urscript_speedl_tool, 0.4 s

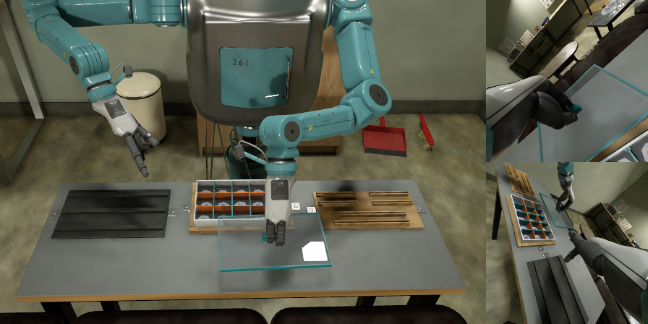R -256 650 774, 0 100 0, 60 0 -80, 0, tips 56 104 74, 20 86 126, 4 150 106. L 73 717 587, 1 100 0, -3 0 100, 7, tips 16 -35 124, 21 -57 125, 4 -57 125. Base. Camera 784, 1 66 75, 100 -1 0

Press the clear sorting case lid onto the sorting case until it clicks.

speedl(in_tool([0.000, 0.000, 0.000, 0.00, 0.00, 0.00]), a=5) # right
rq_move(254) # right
set_thumb([0.000, 0.000, 0.000]) # right
set_index([0.000, 0.000, 0.000]) # right
set_middle([0.000, 0.000, 0.000]) # right
speedl(in_tool([0.080, 0.169, 0.000, -0.03, -0.01, 0.00]), a=5) # left
rq_move(255) # left
set_thumb([0.000, 0.000, 0.000]) # left
set_index([0.000, 0.000, 0.000]) # left
set_middle([0.000, 0.000, 0.000]) # left
set_base([0.000, 0.000, 0.000])
